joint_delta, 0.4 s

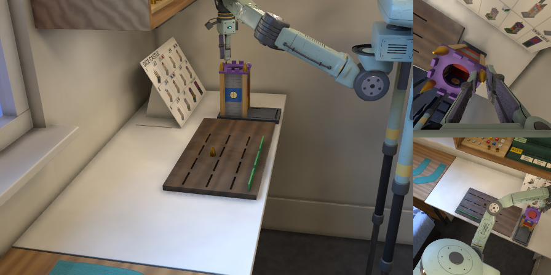R joints -6 117 92 64 65 100 -89, 758 -287 247, 0 0 -100, 49 -87 0, 17. Torso joints 619. Base. Camera 410 1566 770, 21 -88 -43, -98 -22 -3

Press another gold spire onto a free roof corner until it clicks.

R495493503510504491498483 B500500500
